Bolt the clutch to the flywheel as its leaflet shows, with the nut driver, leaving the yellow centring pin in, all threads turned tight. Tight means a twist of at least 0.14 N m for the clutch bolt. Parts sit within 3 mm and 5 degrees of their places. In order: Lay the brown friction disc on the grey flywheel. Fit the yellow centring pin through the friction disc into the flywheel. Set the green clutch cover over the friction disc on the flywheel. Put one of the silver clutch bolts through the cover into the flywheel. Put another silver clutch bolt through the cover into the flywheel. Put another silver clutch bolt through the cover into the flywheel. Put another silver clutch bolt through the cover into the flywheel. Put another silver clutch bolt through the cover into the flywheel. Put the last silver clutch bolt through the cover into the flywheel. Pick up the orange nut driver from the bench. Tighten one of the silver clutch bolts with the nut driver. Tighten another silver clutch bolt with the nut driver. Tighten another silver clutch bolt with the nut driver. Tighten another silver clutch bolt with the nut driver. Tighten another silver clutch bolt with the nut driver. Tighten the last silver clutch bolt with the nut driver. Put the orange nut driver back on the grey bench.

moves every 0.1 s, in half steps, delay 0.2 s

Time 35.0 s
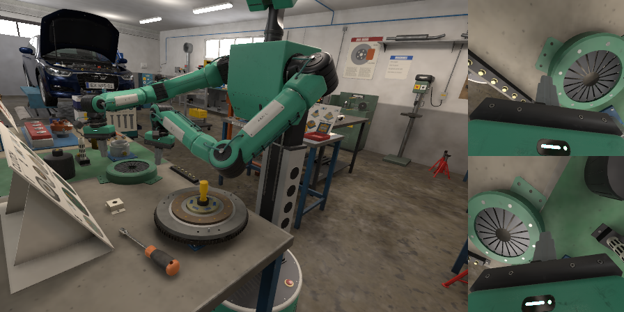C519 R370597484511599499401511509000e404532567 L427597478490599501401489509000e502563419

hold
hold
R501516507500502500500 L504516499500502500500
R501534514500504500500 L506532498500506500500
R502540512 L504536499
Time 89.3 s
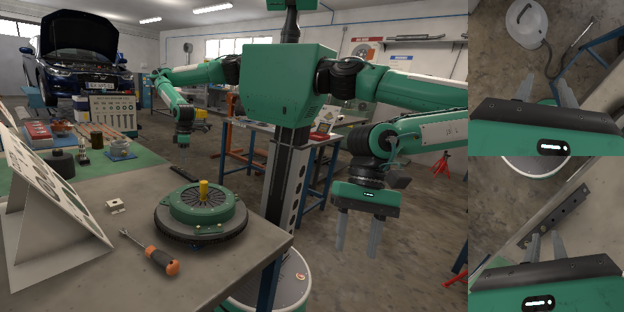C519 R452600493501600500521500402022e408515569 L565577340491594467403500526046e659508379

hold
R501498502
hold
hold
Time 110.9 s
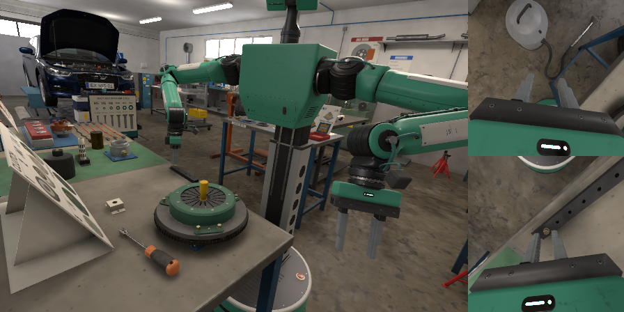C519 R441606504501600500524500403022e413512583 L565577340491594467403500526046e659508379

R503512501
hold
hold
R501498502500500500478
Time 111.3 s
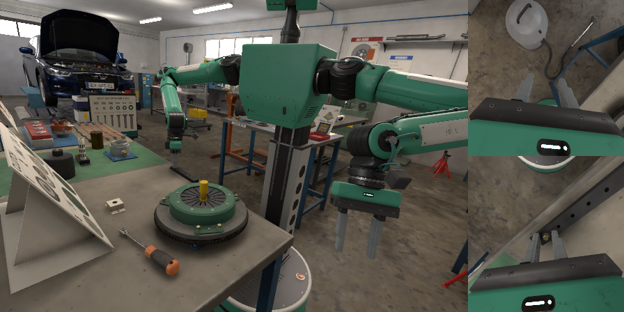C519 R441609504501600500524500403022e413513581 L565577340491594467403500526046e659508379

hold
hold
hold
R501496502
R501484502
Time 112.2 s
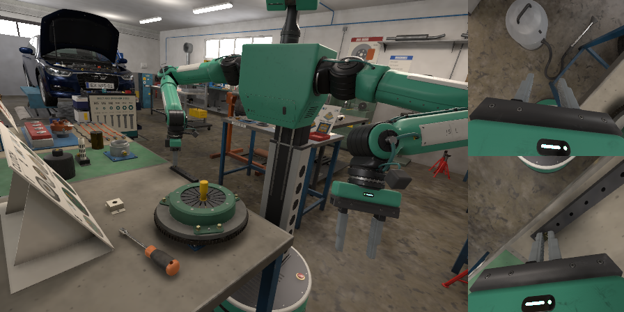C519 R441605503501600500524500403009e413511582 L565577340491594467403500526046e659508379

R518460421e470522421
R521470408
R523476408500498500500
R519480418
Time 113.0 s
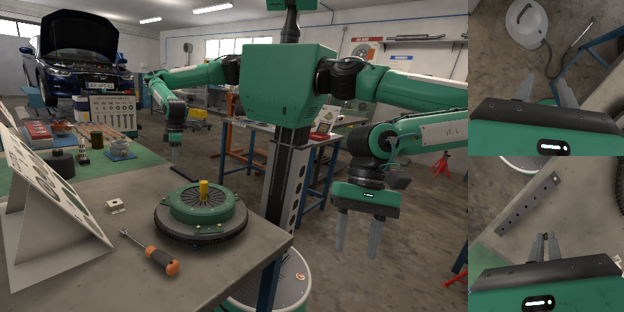C519 R448592471501600501524500403009e404520548 L565577340491594467403500526046e659508379

R522476404498498501500
R522480404
R521484402
R521488402e519502399
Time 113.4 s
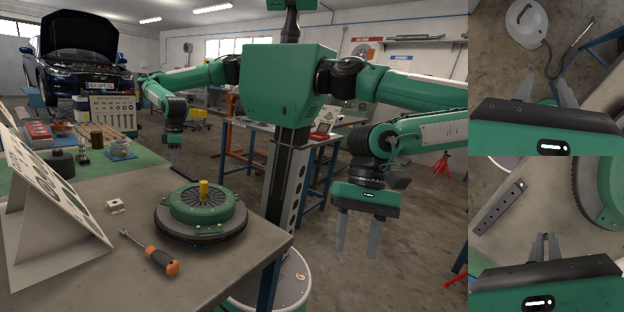C519 R453587447500600501525500403009e405523526 L565578340491594467403500526046e659508379

R521496407498498501500e523500403
R517510424
R512524446
R505534473
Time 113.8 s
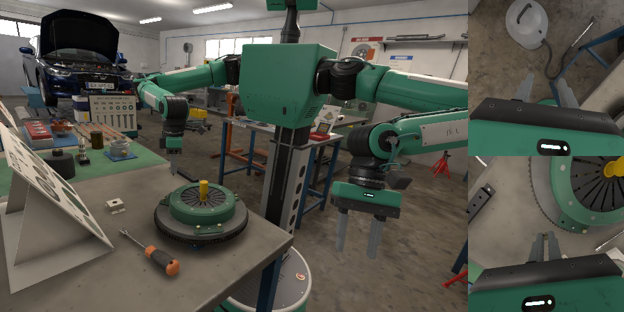C519 R457586429500600501526501403009e410524506 L565578339491594467403500526046e659508379

R501538493
R499528503
R499514503
R499506503
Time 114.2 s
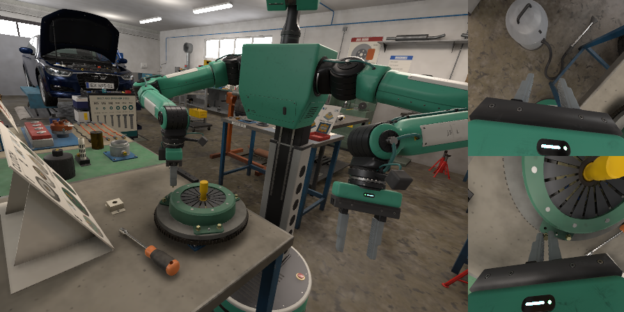C519 R458594423500600500526500403009e412528503 L565577340491594467403500526046e659508379

hold
hold
hold
hold
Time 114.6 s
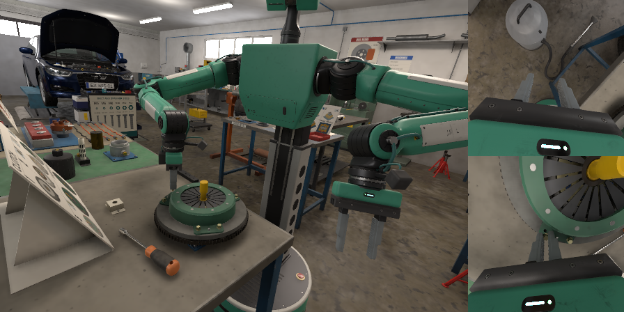C519 R458595423500600500526500403009e412528503 L565578340491594467403500526046e659508379

hold
R500498504
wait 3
R502506504
R503512505
R500512504
R499508503
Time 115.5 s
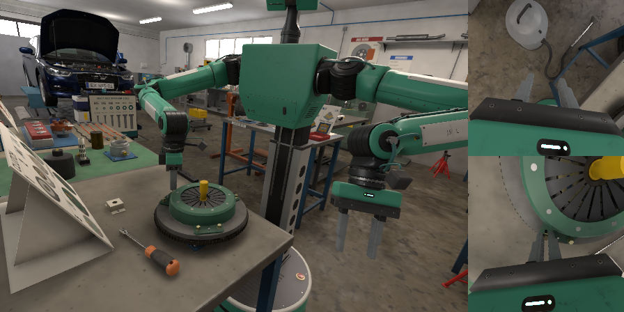C519 R458597424500600500526500403009e412529503 L565578340491594467403500526046e659508379

R499506503
R498504501
R498504501
R499506503
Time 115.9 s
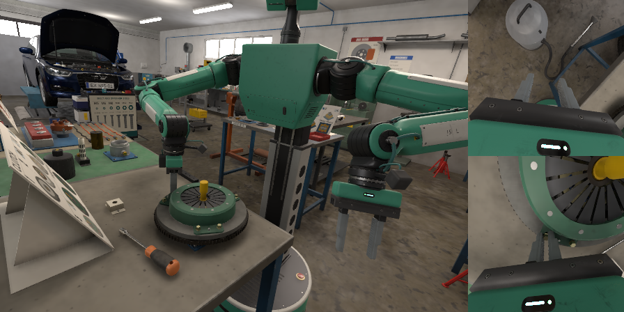C519 R458598424500600500526500403009e413529503 L565577340491594467403500526046e659508379

R500506504
R500506504500504500500
R500504504502526499500
R500504504502550499500
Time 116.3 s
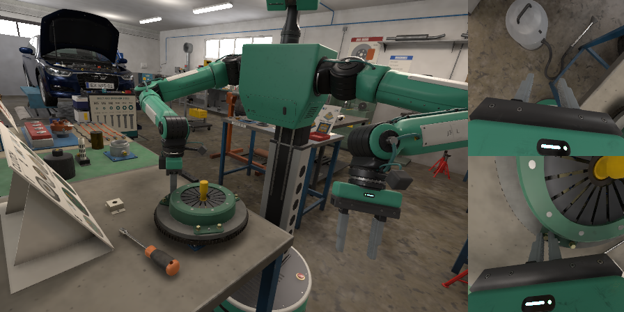C519 R458599423500600500525500403009e413530503 L565577340491594467403500526046e659508379

R500504504500560500500
R500504504500562500500
R500504504500562500500
R500504504500558500500
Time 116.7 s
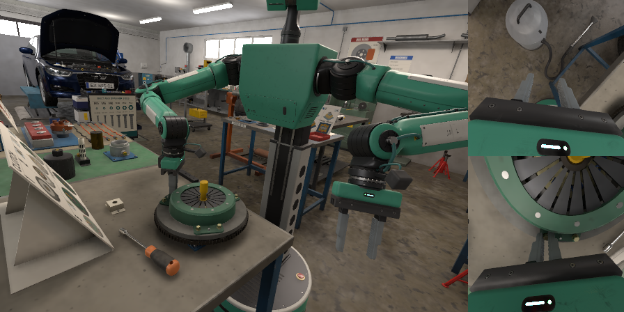C519 R458599423500600500479500402009e414533504 L565578340491594467403500526046e659508379

R500504504500536500500
hold
R500496504500502500500
R500492504
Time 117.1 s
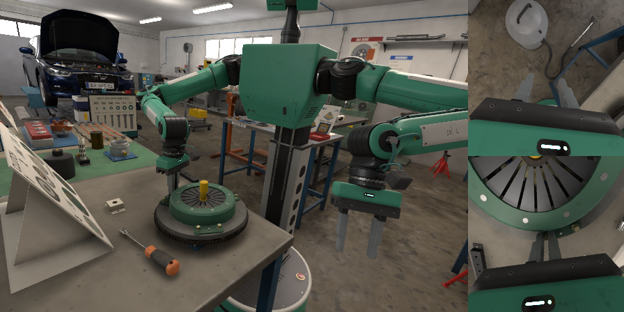C519 R458599423500600500458500409009e414535504 L565578340491594467403500526046e659508379

R500490504
hold
hold
R500494504500500500510 L477498508502494504500
R500498504500500500507 L450502516505486506500
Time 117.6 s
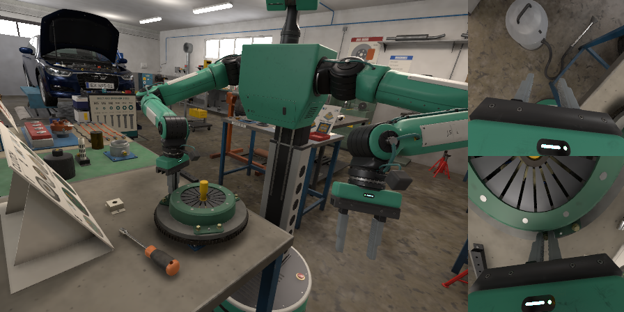C519 R458599423500600500458500409009e414535504 L565578339491594467403500526046e659508379

L424508522506480508500e437544463
R497498504 L405512524508474512496e422550459
R498482501 L399514525510472513500
R499462503500502500530 L397516526512470512500
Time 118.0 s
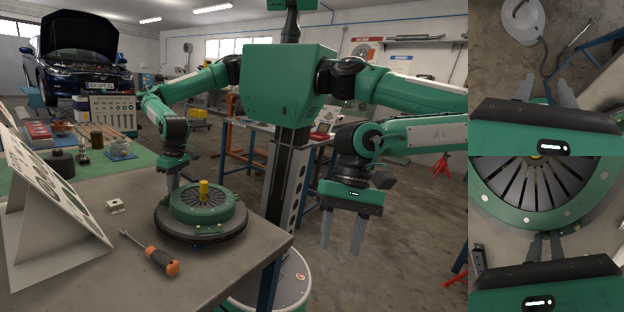C519 R458599424500600500458500409016e414535505 L553579343490595469401494515046e648516372

R500454504498506501500 L398514528510470511500
R498458505496512502500 L399512529510470511500
R494464507495518503500 L397510530511470510500
R492468510495522503500 L396508528511470510500
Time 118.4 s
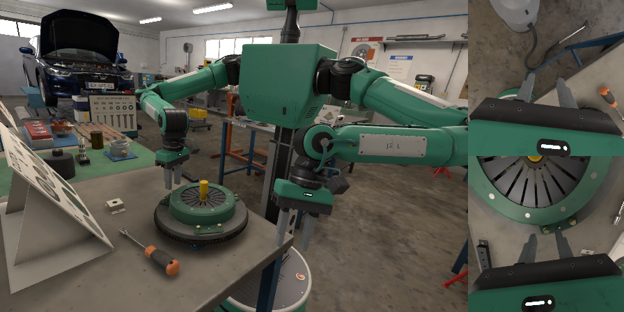C519 R457592424500600499455499411046e413531505 L530583348488596475402485491042e628528366

R488474517495524503500 L396506528511470510500
R483480521493526503500 L398506527510470508500
R479482525491530504500 L396504528510470508500
R473484532491534504500 L396504528510470508500
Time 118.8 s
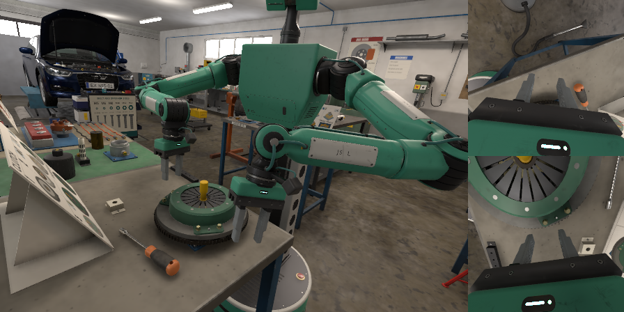C519 R455586426497600495441495420046e411530509 L508585353486597481408480467042e606537365

R469488534491536504500 L396506528511470510500
R469490534490534502500 L398506527511470510500
R472492535488534503500 L398510527512470508500
R470494536488536503500 L399514529511470506500e400510527
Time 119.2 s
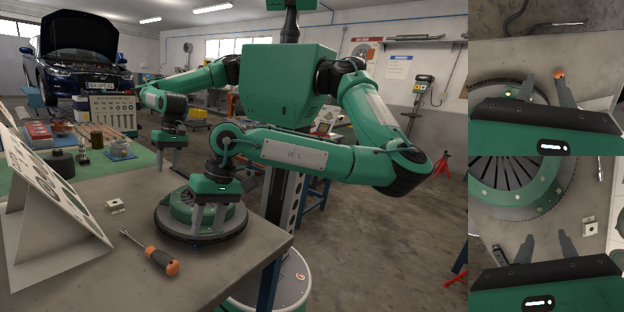C519 R449583432492599490423488438046e408529520 L485586359483598486419479445042e585543368

R470494536487536501500 L403520528511470506500
R470492536487536501500 L413528523510472507500
R472490535487536501500 L441540516507478506500
R471488533487536500500 L471544509504486505500
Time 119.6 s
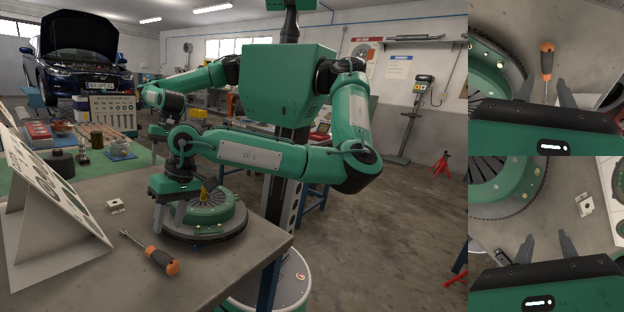C519 R442582440487598484409482462046e407529532 L463590365482598492435482427042e564546375

R473488532487534500500 L495538503503494503500
R473486532487534500500 L501528502
R475490531487532500500 L503514501
R476492529486530498500 L503502501498500501500
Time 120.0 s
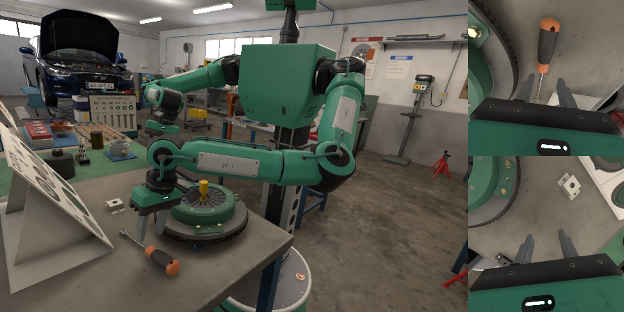C519 R435579448482596477402480493046e406528544 L456600366480598494442484420042e561549379

R481494524490522498500 L504498498
R487496515493514499500
R496498506
R503498501500502500500
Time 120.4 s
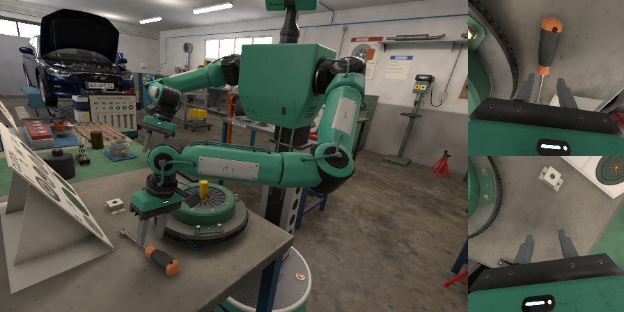C519 R430578453479594473403481512046e407527553 L456600366480598493442483420042e561549379

hold
hold
hold
hold
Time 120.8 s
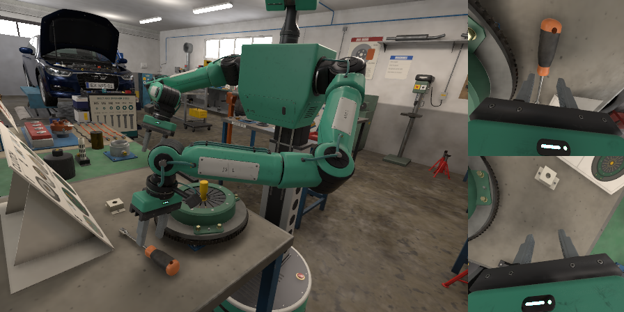C519 R430578453478594473403481513046e407527553 L456600366480598494442483420042e561549379

R506498499 L504498500
R505498497
L504498500
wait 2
L503512501
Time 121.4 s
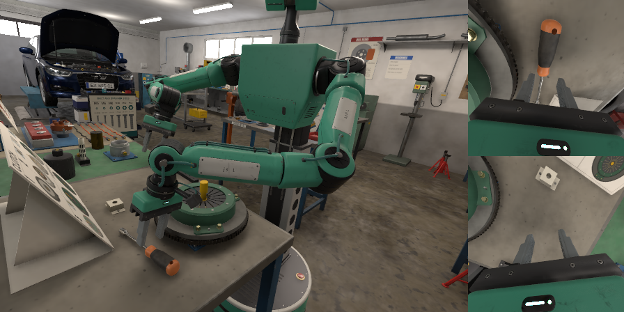C519 R430578453478594473403481513046e407527553 L457600366480598494442483420042e561549379

L503528501
L503534501
L502532499
L503530501501498502500
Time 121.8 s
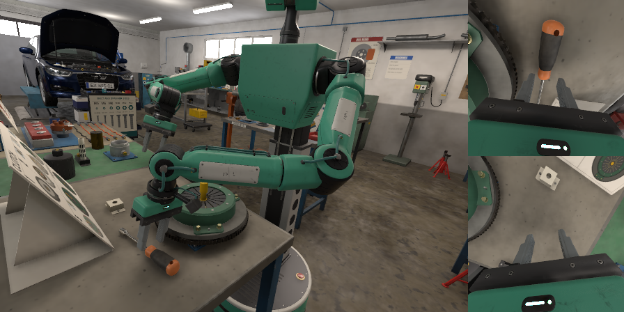C519 R430578453478594473403481513046e407527553 L457605366480598494442483420042e561551380

L503524501
L503512501
hold
hold
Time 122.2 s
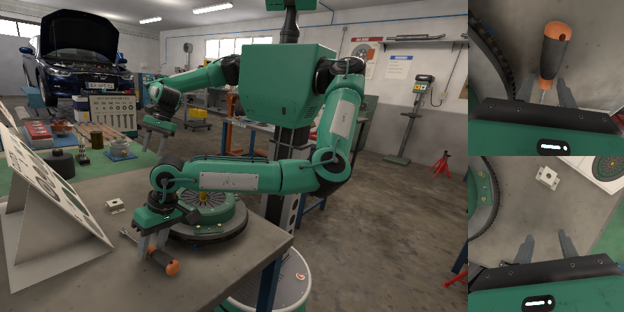C519 R430578453478594473403481513046e407527553 L457611366480598494443483420042e561553381

L503496501500500500460
L503498501500500500460
L502498499500500500461
hold
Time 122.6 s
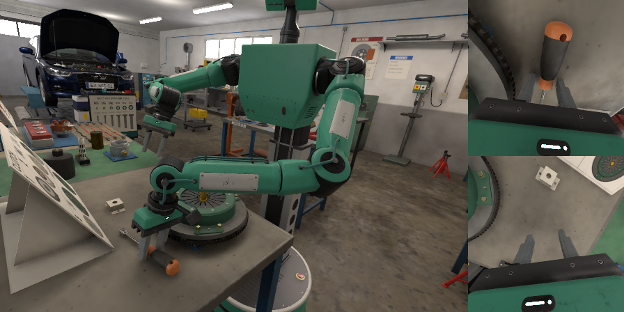C519 R430578453478594473403481513046e407527553 L457611366480598494443483420027e561553381

R503498501
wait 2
R508490494501492502504 L503478501
R516480488503482501500 L503458501
R525470482504472500500 L503452501503494501500
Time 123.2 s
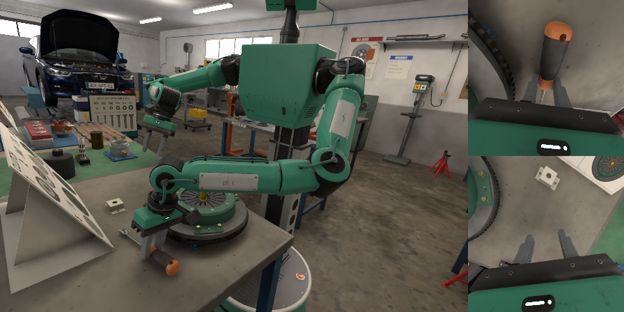C519 R431577452479594473402481508050e407527552 L457608366480598494443483420027e561553381

R529464478504466500500 L505458502505486502500
R530462475504464500500 L508464503510480502500
R531460472504462500500 L511470504512474503500
R531460472502462499500 L517472508513470505500
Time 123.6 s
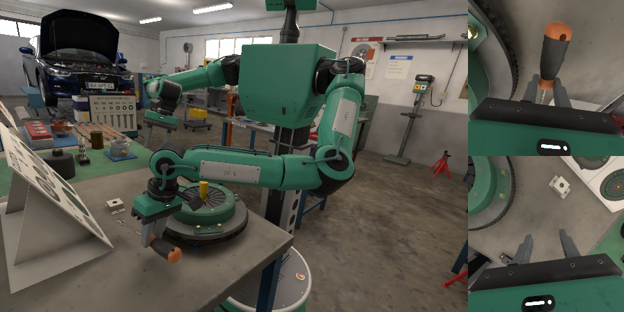C519 R436570448485595472403481486050e406525546 L457600366480598496450486414027e562551379

R532460474502462499500e493482466 L520470510515468504500
R530460475501462502500e493480466 L523470511517468503500
R530460475501462502500 L526472512516466501500
R532460474500462500500 L527474512516464501500
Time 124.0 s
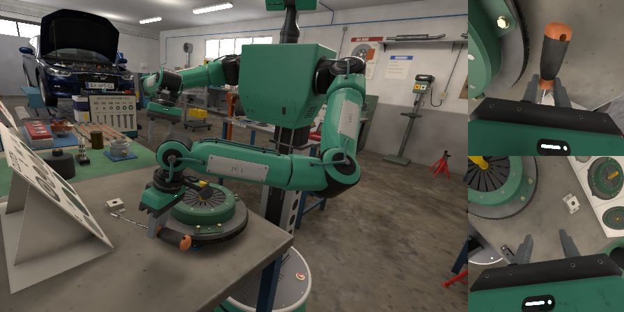C519 R442562442493595470411481459050e404521539 L461595368477597502472495404027e566552379

R532460474498462501500 L526472512516466501500
R532460474498462501500 L526474514518466501500e521506497
R530460475496462502500 L528476513518466501500
R530460475496462502500 L528476513518468501500
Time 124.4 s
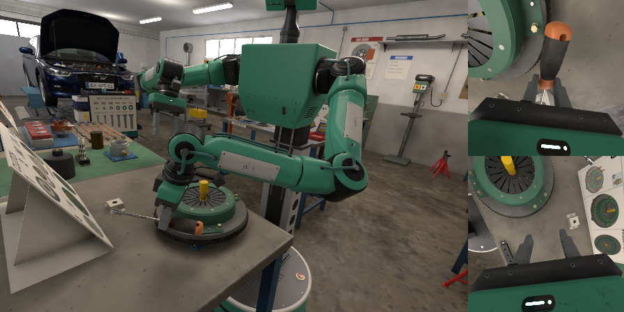C519 R448554436502595469427480435050e403518532 L466589371475597508499508400027e571555379

R530462475496462502500 L528476513519466498500
R532460474494462501500 L528476513519466498500
R530460475494462501500 L528476513517466499500
R530460475492462502500 L531478514518468496500
